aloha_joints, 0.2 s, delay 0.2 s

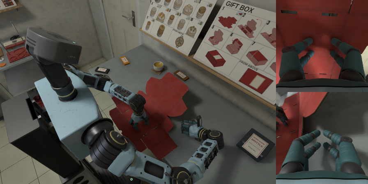R joints 37 46 -45 64 117 -73 13, 517 -223 843, 6 83 -55, 94 -23 -25, 5, tips 19 -11 131, 19 10 131, -19 10 131, -19 -11 131. L joints 42 10 -76 103 43 -102 81, 323 -38 817, 0 0 -100, -100 0 0, 43, tips 19 29 131, 19 -30 131, -19 -29 131, -19 30 131. Torso joints 710. Base. Camera 45 -478 1703, 36 56 -75, 80 -60 -6
[0.724, 0.178, -1.320, 1.795, 0.755, -1.774, 1.415, 0.38, 0.019, 0.029, 0.131, 0.019, -0.030, 0.131, -0.019, -0.029, 0.131, -0.019, 0.030, 0.131, 0.646, 0.805, -0.783, 1.120, 2.045, -1.280, 0.220, 0.05, 0.019, -0.011, 0.131, 0.019, 0.010, 0.131, -0.019, 0.010, 0.131, -0.019, -0.011, 0.131, 0.710, 0.000, 0.000, 0.000]

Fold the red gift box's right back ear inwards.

[0.717, 0.182, -1.326, 1.787, 0.749, -1.756, 1.410, 0.41, 0.019, 0.032, 0.131, 0.019, -0.030, 0.131, -0.019, -0.030, 0.132, -0.019, 0.027, 0.131, 0.542, 0.852, -0.781, 1.289, 2.066, -1.197, -0.055, 0.04, 0.019, -0.010, 0.132, 0.019, 0.010, 0.131, -0.019, 0.010, 0.131, -0.019, -0.010, 0.131, 0.709, 0.000, 0.000, 0.000]
